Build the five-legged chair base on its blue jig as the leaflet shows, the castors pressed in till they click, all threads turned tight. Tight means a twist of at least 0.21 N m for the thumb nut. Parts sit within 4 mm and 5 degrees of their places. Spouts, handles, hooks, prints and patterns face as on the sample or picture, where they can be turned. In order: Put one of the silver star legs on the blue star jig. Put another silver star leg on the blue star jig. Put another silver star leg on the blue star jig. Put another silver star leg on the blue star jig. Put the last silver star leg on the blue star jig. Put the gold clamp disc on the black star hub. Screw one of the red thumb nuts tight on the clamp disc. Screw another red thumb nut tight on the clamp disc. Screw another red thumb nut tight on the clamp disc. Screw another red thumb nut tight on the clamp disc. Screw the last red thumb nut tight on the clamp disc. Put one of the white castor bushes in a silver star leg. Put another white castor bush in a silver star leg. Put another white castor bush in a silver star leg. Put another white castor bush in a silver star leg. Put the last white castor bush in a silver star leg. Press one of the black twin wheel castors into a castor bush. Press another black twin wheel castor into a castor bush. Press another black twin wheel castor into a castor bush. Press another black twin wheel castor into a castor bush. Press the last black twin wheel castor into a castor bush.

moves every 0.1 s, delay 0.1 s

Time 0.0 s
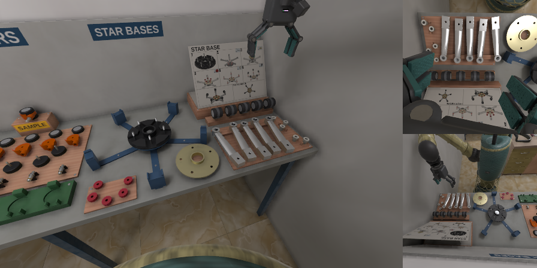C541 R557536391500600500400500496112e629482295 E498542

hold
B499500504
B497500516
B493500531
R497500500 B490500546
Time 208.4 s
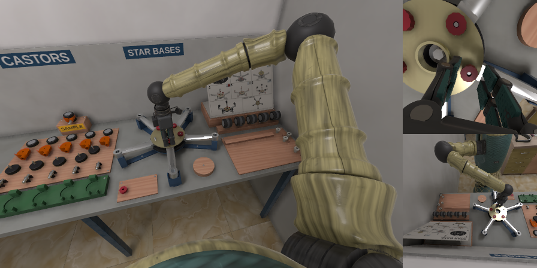C541 R464626388501600499543499410040e573522374 E476542

R500500500500449501500
R500500499500449500500e506513504
R500500499500449500500
R499500500500450500500e505513504
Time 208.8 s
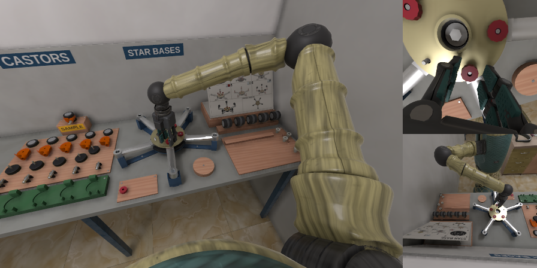C541 R464626388500600500594500467040e576527375 E476542

R500500500500449500500
R500500500500449500500e504514504
R500501500500454500500
R500505499500466500500
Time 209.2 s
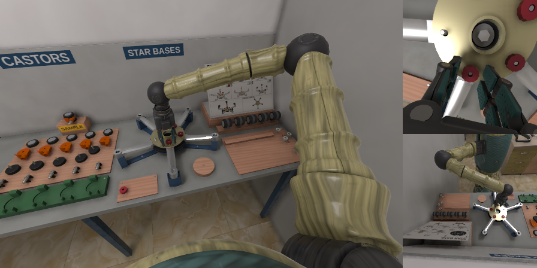C541 R464626388500600500587500549040e578534377 E476542

R499507499500479500500
R499505499500491500500
hold
hold
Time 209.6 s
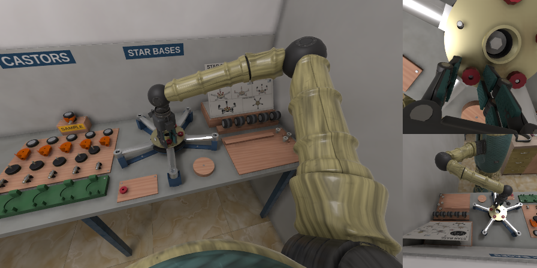C541 R464628388500600500576500565040e578535378 E476542

R500499500500500500477
hold
hold
R499500499
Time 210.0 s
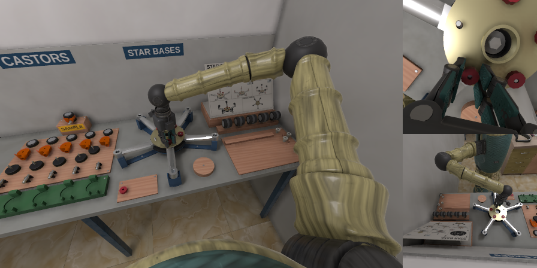C541 R464628388500600500576500565026e578535378 E476542

R499500499500506500500e501504501
R499500499500525501500
R499500499500543501500
R499500499500549500500e497491498
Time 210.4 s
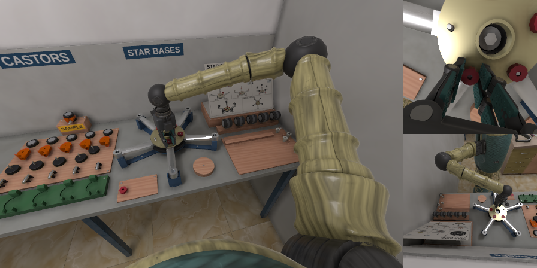C541 R464628388500600500594500535026e577533377 E476542

R499500499500550500500
R499500499500550501500e497490497
R499500499500550500500
R499500499500550500500e497490497
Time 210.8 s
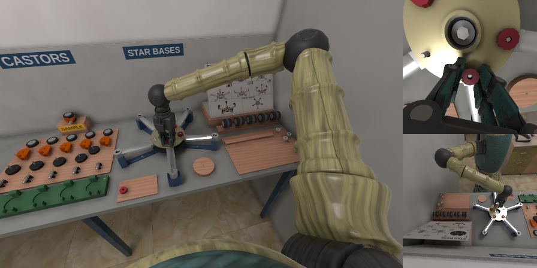C541 R464628388500600500595500469026e576530376 E476542

R499500499500552500500
R500500499500552500500e495488496
R500500499501551500500
R500500499501552500500e494486495
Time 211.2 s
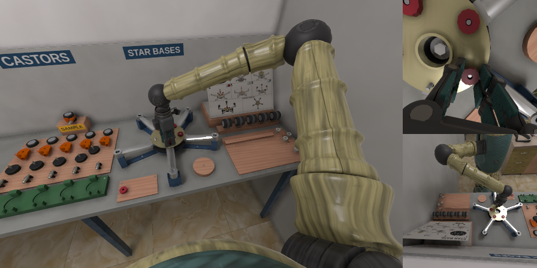C541 R464628388500600500536500407026e573523374 E476542

R500500499501553500500
R500500499501553500500e492484494
R500500499501552500500
R500500499500552500500e491485494
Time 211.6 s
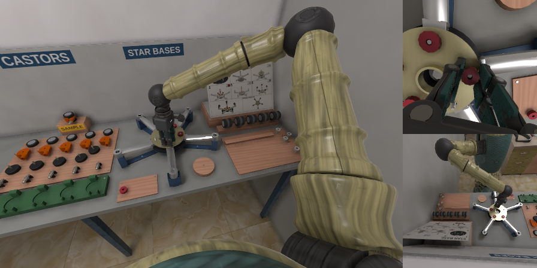C541 R464628388500600500457500410026e570516372 E476542

R500500498500552500500
R500500498500552500500e488481492
R500500498500552500500e487483492
R500500498500552500500
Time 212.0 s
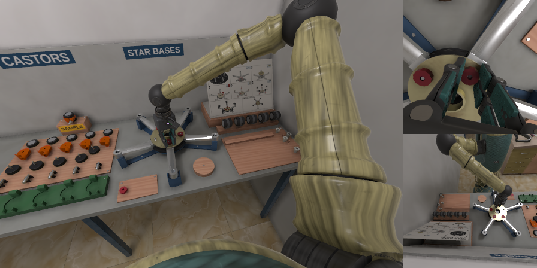C541 R464629388500600500409500458026e566511369 E476542

R500500498500552500500e484480489
R500500498500552500500
R500500498500552500500e481479487
R500500498500553500500
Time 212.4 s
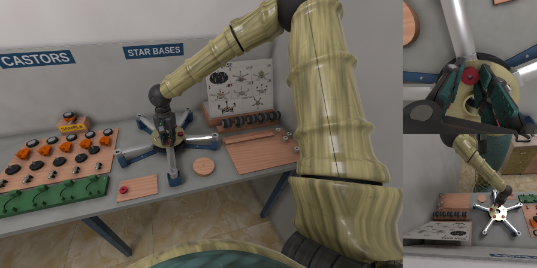C541 R464629388500600500411500545026e557500363 E476542

R499500499500552500500e477478485
R499500499500552500500
R499500499500549500500e475479483
R499500499500532500500
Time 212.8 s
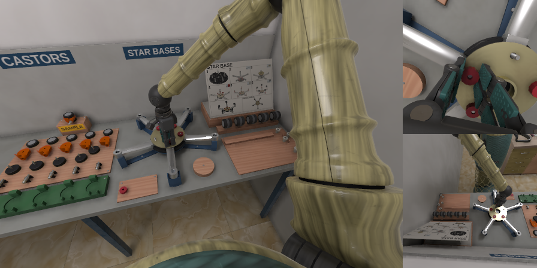C541 R464629388500600500460500592026e549492358 E476542

R500500499500512500500
hold
hold
R499500499500499500514
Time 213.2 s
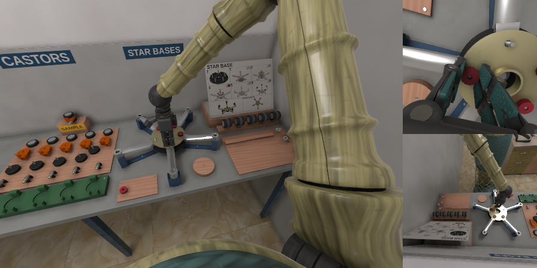C541 R464629388500600500479500598026e545489355 E476542

hold
hold
hold
R500497500500497500500
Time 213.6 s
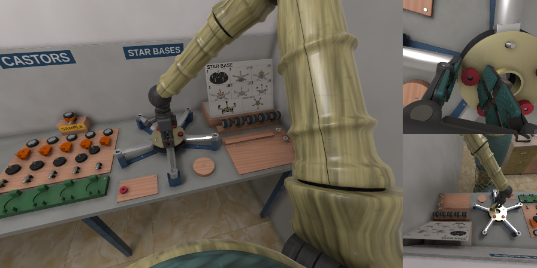C541 R464629388500600500479500598040e545489355 E476542

R500493500500489500500
R500493500500477500500e517508507
R500496499500461499500e523517514
R500500500500451499500e525522518
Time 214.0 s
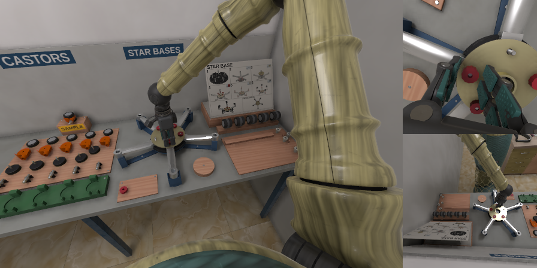C541 R464626388501600500445500584040e552492358 E476542

R500501500499448500500
R500500500499447500500e522523515
R499500499500447500500e521524514
R499500500500447500500
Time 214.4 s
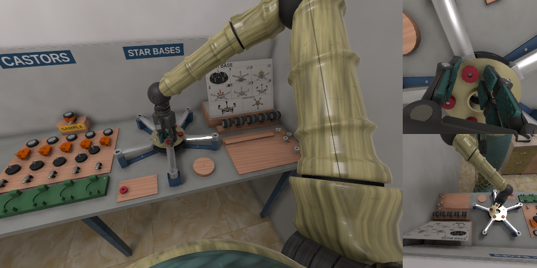C541 R464626388501600500402501518040e561503365 E476542

R500500500500446500500e517522512
R500500499500447500500
R500500499499447500500e514521510
R499500500499447500500
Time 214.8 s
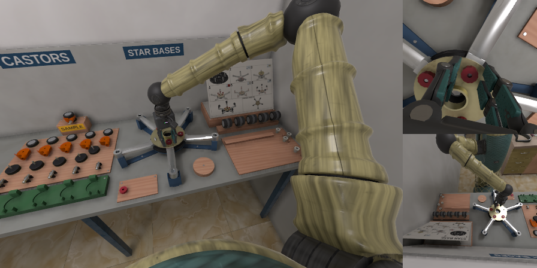C541 R464626388500600500414500449040e566509368 E476542

R499501500500448500500e510519508
R500500499500449500500
R500500499500449500500e509517507
R499499500500450500500
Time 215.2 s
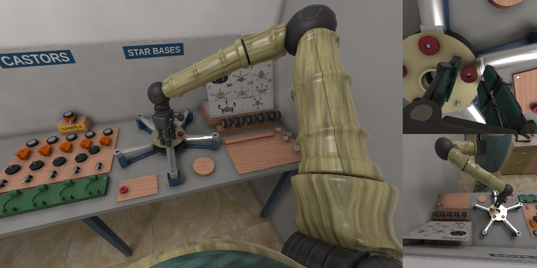C541 R464626388500600500486500401040e572519373 E476542

R500501500500449500500e507516506
R499500500500449500500
R500500500499450500500e506515505
R500499499499449500500
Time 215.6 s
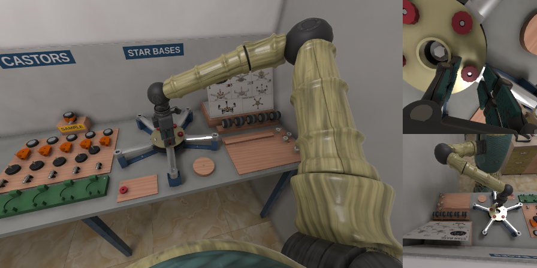C541 R463626388500600500552500414040e574524374 E476542

R500501499500449500500e506514504
R499500500500449501500
R500500500500450500500e505511503
R500499500500450500500e504511503
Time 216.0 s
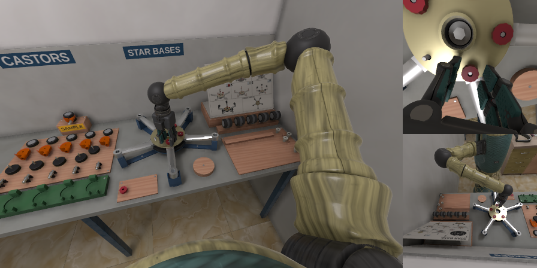C541 R464626388500600500599500485040e577531376 E476542

R500500499500449500500e504512503
R500500499500449500500
R499503500500459500500e502510503
R499507500500472500500
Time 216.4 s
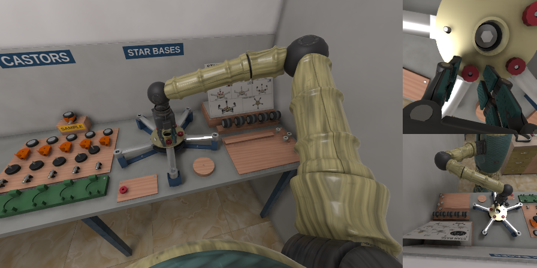C541 R464626388500600500587500549040e578534377 E476542

R500508500500486500500
R500503500500495500500
hold
R500499499500500500477
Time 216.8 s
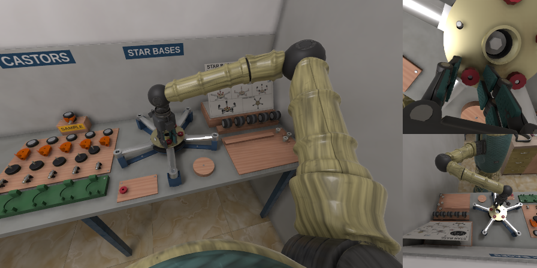C541 R464628388500600500576500565040e578537378 E476542

hold
hold
hold
R499500499500501500500
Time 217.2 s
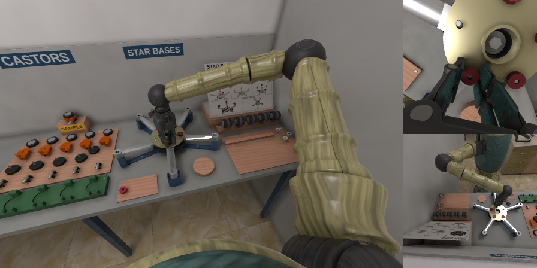C541 R464628388500600500576500565026e579537378 E476542

R499500499500516501500
R499500499500536501500e499496499
R499500499500547500500
R499500499500549500500e497492498
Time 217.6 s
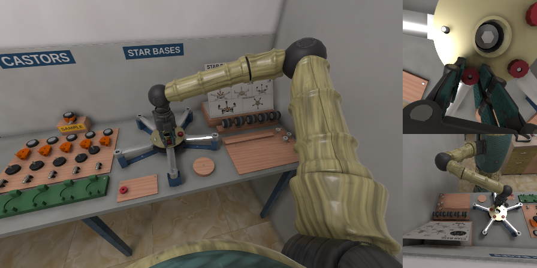C541 R464629388500600500594500534026e578536378 E476542

R499500499500549500500
R499500499500549500500e497489497
R499500499500550500500e497492498
R499500499500552500500
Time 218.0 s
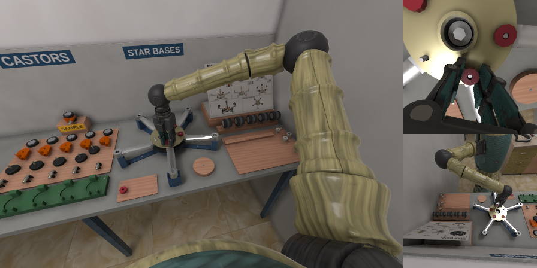C541 R464629388500600500587500451026e576531377 E476542

R500500499501552500500e496487496
R500500499501552500500
R500500499500552500500e495487496
R500500499500552500500e495488496
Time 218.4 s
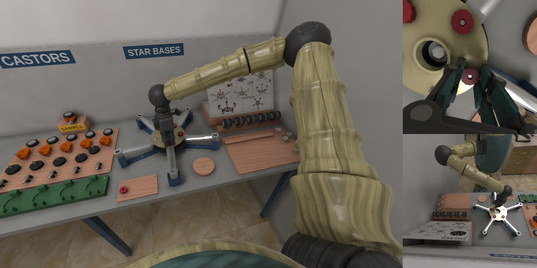C541 R464629388500600500526500403026e574525375 E476542

R500500499501552500500e494486495
R500500499501552500500
R500500499500553500500e491484494
R500500499500552500500e492485494
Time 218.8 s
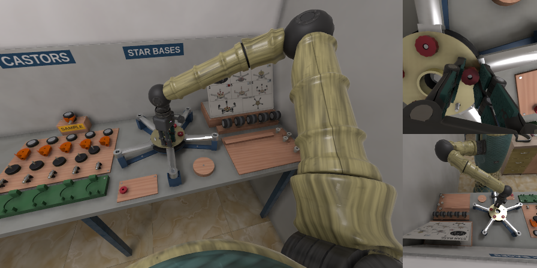C541 R464629388500600500457500410026e572520373 E476542

R500500498500551500500e490484494
R500500498500552500500e489482493
R500500498500553500500e488482492
R500500498500552500500
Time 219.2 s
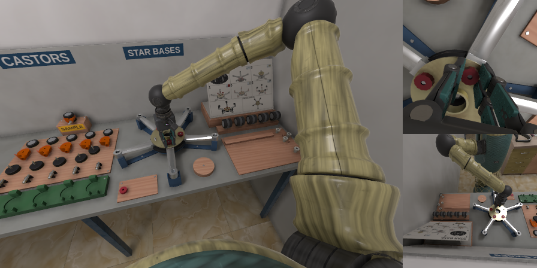C541 R464629388500600500406500467026e568513370 E476542

R500500498500552500500e485480490
R500500498500552500500e485481490
R500500498500552500500e483480488
R499500498500552500500
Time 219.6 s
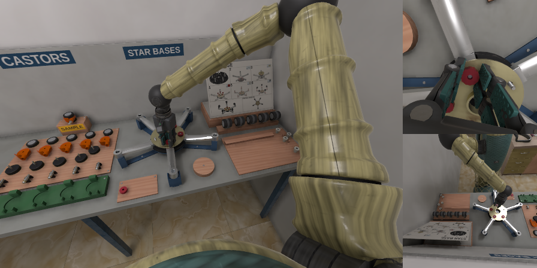C541 R464629388500600500411500545026e561504366 E476542

R499500498500552500500e479477485
R499500499500552500500e478479485
R499500499500542500500
R499500499500522500500
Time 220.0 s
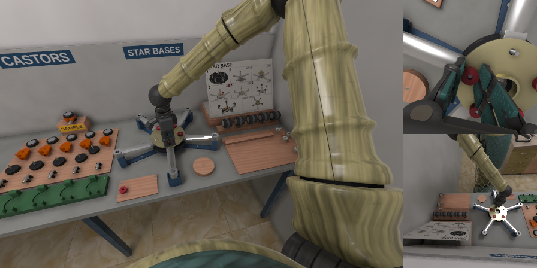C541 R464629388500600500468500595026e552495360 E476542

hold
hold
R499499499500499500514
hold
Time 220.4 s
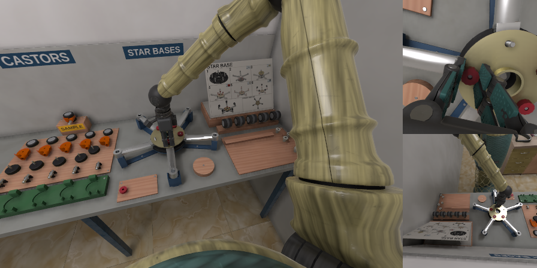C541 R464629388500600500479500598026e549492357 E476542

R499499499
hold
R500500500500499500500
R500496500500493500500e507503503
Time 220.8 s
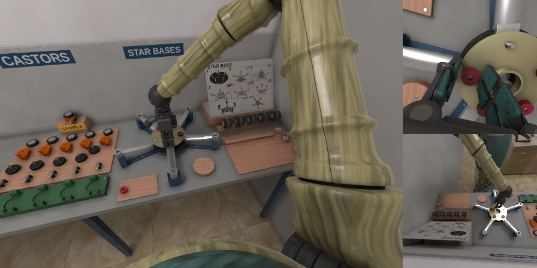C541 R464629388500600500479500598040e549492358 E476542

R500492500500484500500e513506505
R501494500500469499500e518512510
R500498499500455500500e521521515
R499501500499448500500
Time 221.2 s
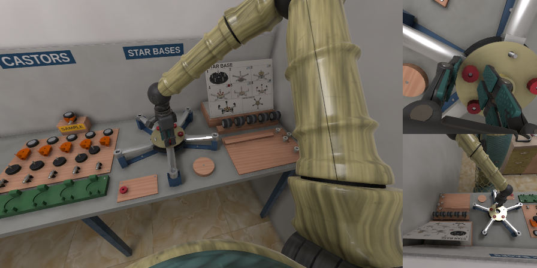C541 R464627388500600500438500578040e557497362 E476542

R500501500499446500500e520524515
R500499500500447500500e520524514
R500500500500448500500
R499500499500446500500e515521511
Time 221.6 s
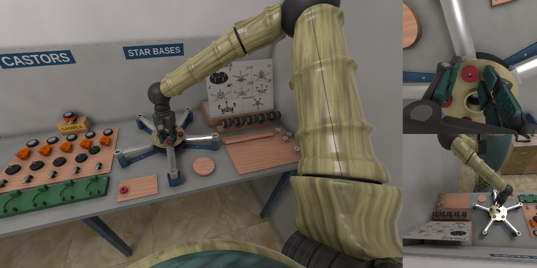C541 R464627388500600500402500518040e563505366 E476542

R499500499500447500500
R500500500500446500500e513521509
R500500499500446500500
R500500500499448500500e510518507
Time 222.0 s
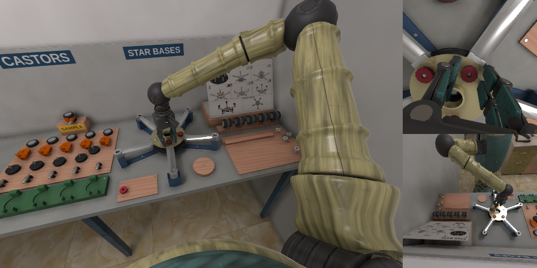C541 R464626388500600500427500432040e570516371 E476542

R499500499499449500500e509518507
R499500500500450500500e508516506
R500500500500450500500
R500500499500449500500e507514505
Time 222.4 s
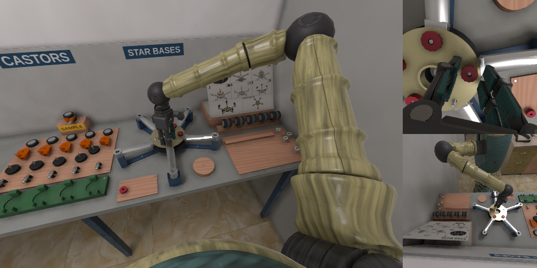C541 R464626388500600500486500401040e573521373 E476542

R500500499500449500500
R500500500500450500500e506515505
R499500500500450500500
R499500500500449500500e505513504
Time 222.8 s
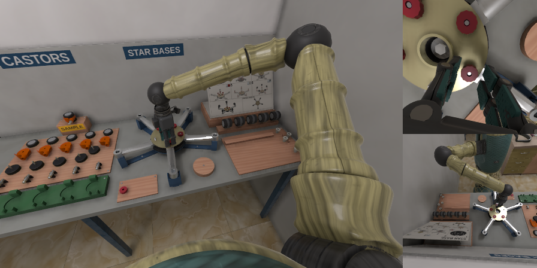C541 R464626388500600500560500420040e576527375 E476542

R500500499499449500500
R500500500499449500500e505512503
R500500500500449500500
R500500499500449500500e504511503
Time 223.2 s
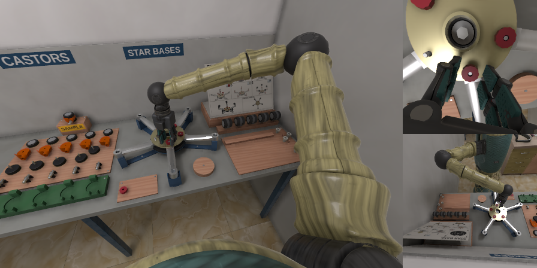C541 R464626388501600500600499495040e578533377 E476542

R499500499500449500500
R499502500500453501500e503510502
R500505500500466500500
R500507500500479500500
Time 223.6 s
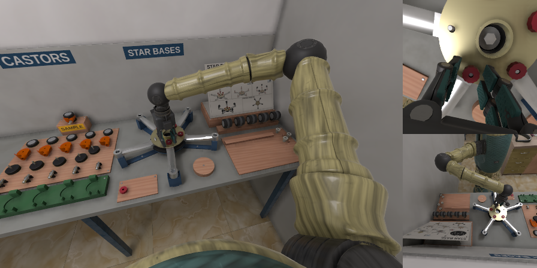C541 R464627388500600500584500554040e579537378 E476542

hold
R500501499500498500500
R500500499500500500477
R500500500
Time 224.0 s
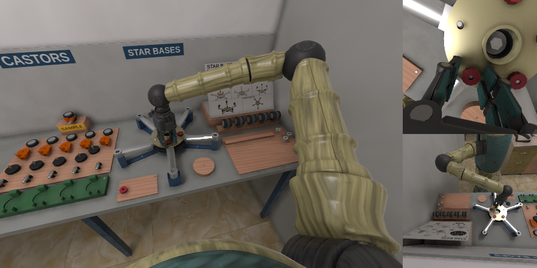C541 R464628388500600500576500565040e579538378 E476542

hold
hold
hold
R499500499500515500500e502500500
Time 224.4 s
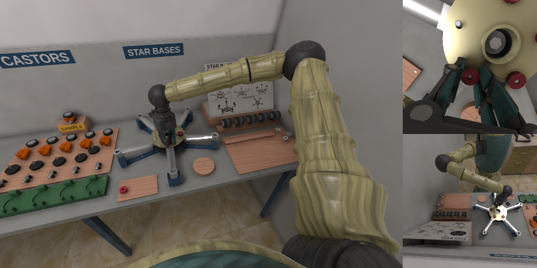C541 R464628388500600500576500565026e579538378 E476542

R499500499500536500500
R499500499500547500500e498494499
R499500499500549500500
R499500499500550500500e497491498
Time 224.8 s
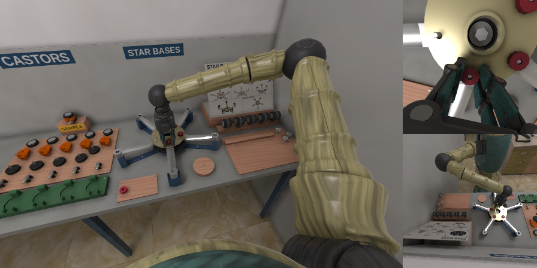C541 R464629388500600500600500507026e578535378 E476542

R499500499500550500500
R499500499501550500500e497492498
R499500499501550500500
R500500499500550500500e497489497
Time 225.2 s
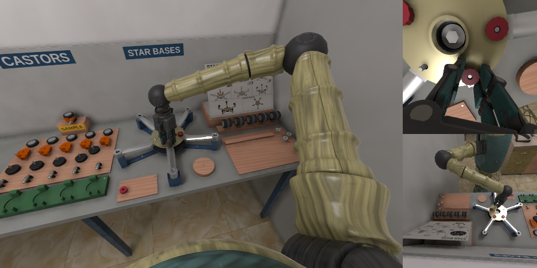C541 R464629388500600500582500443026e577533377 E476542

R500500499500550500500
R500500499500551500500e496488496
R500500499501552500500e496489496
R500500499501553500500
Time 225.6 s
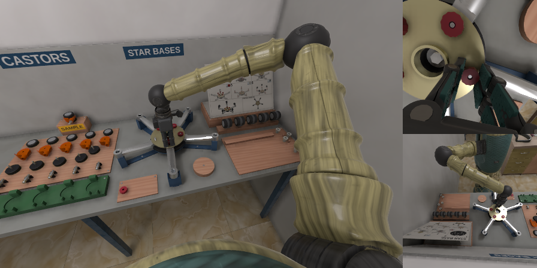C541 R464629388500600500519500402026e575527376 E476542

R500500499501553500500e494487496
R500500499501552500500
R500500499500552500500e492484494
R500500498500552500500e491484494
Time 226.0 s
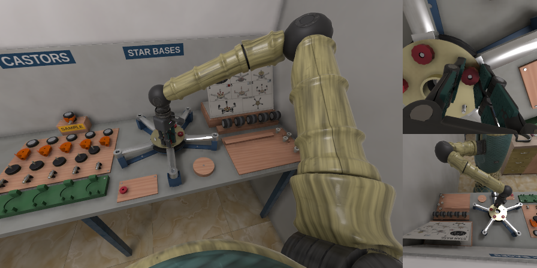C541 R464629388500600500442500418026e572522374 E476542

R500500498500552500500e491484494
R500500498500552500500e490483493
R500500498500553500500e488482492
R500500498500552500500e488481491
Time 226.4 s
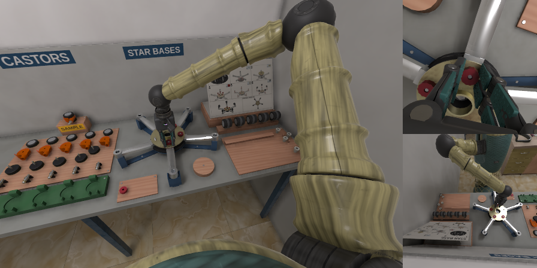C541 R464629388500600500401500485026e568514371 E476542

R500500498500552500500e486481491
R500500498500552500500e485480490
R499500498500551500500e483479489
R499500499500551500500e482479487
